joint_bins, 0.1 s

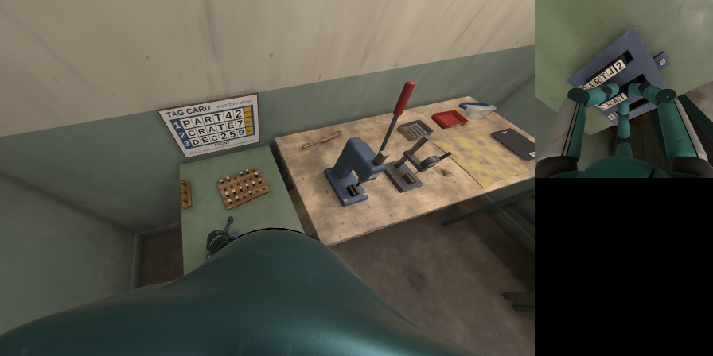R joints -56 -23 126 -6 -61 -172, 224 196 47, 3 3 -100, -66 -75 -4, 20, tips 0 -18 152, 16 9 153, -16 9 153. Torso joints 792. Base. Camera 99 8 823, 53 7 -84, 12 -99 0

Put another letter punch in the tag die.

127 128 131 126 124 130 36 128 128 128 128 128 128 128 128 128 128 128 128 128
